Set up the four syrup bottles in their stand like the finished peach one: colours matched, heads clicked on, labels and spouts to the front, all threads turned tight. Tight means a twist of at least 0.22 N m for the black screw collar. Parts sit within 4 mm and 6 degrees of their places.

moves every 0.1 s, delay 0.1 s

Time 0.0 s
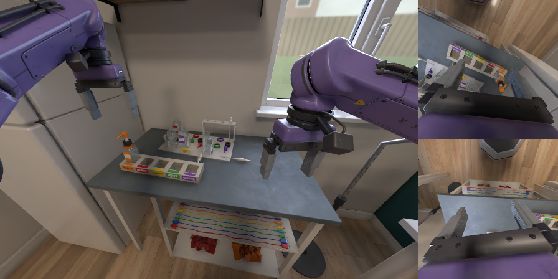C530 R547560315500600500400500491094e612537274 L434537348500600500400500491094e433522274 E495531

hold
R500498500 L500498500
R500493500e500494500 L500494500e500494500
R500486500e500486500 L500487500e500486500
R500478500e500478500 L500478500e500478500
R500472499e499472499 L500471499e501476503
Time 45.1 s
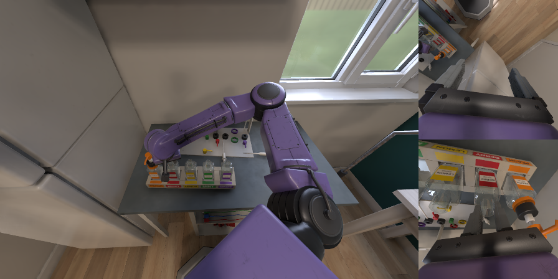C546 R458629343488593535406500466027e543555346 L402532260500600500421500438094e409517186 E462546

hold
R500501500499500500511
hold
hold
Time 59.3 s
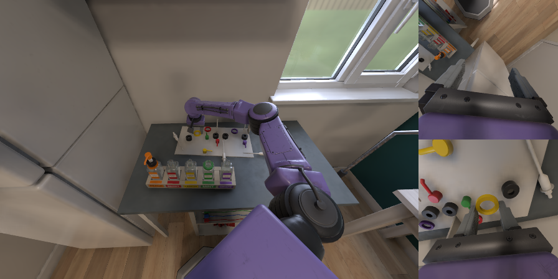C546 R482643405501598522400500504044e552568348 L402532260500600500421500438094e409517186 E462546

R497460419e531477493
R496462419499499500500
R496463419499498500500
R496463418
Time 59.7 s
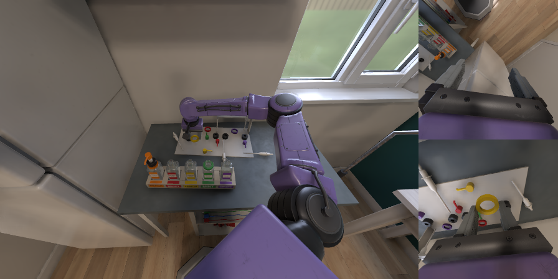C546 R481630379500598522400500503044e562561346 L402532260500600500421500438094e409517186 E462546

R496466418e506478493
R497475423499499499500e500481495
R498486432e496486497
R499499451499499499500
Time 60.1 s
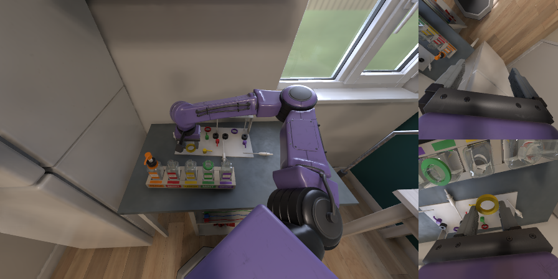C545 R480619354500598522400500501044e563555344 L402532260500600500421500438094e409517186 E462546

R499507470
R499510486
R499509495
hold
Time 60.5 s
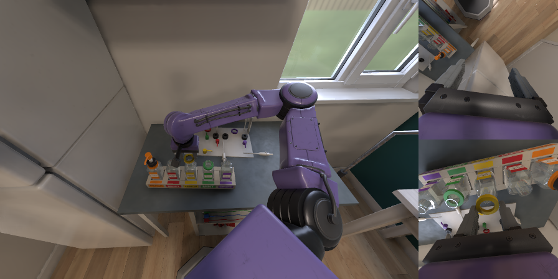C546 R480621343500598521400500500044e562554344 L402532260500600500421500438094e409517186 E462546

hold
hold
hold
R501509499
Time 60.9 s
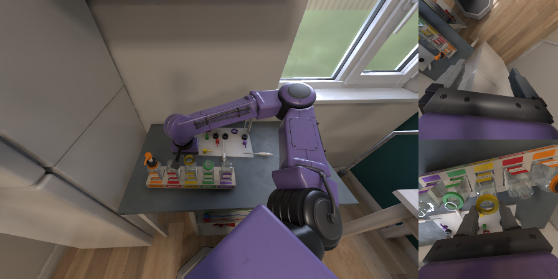C546 R480622343500598521400500500044e561554344 L402532260500600500421500438094e409517186 E462546

R501518499
R501524499
R500523500
R500516500
